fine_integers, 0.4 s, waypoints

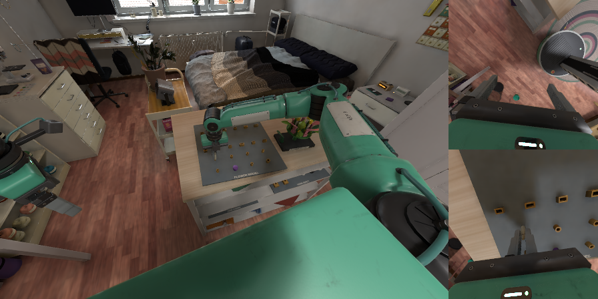R 568 -145 883, 1 0 -100, -14 -99 0, 10. L 411 285 1103, -1 1 -100, -83 -55 0, 110. Base. Camera 137 -18 1447, 60 -24 -76, -36 -93 1
56760,-14486,88340,-31334,2228,-112,992,41075,28468,110338,-27674,14830,118,11000,0,0,0

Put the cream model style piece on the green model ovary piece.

56760,-14486,90340,-31399,2169,-120,0,41064,28457,110357,-27694,14718,126,11000,27,9,4
